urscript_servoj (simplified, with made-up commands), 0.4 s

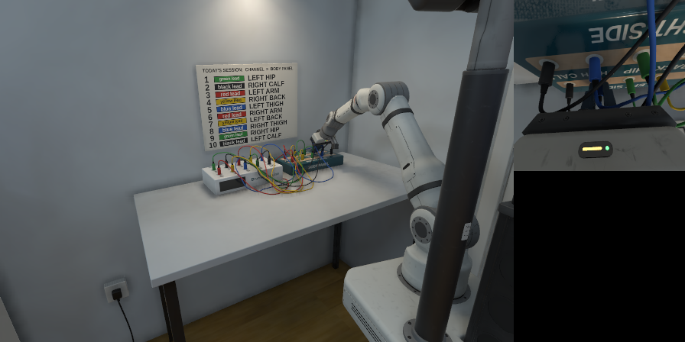R joints 5 38 76 22 28 -33, 831 -27 69, 64 13 -76, -20 98 0, 13. Torso joints 270. Base. Camera -399 573 427, 92 -22 -32, -24 -97 -4
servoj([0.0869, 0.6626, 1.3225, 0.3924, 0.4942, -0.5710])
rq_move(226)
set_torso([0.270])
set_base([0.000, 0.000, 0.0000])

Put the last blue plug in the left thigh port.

servoj([0.0870, 0.6594, 1.3250, 0.3920, 0.4954, -0.5706])
rq_move(196)
set_base([0.000, 0.000, -0.0005])
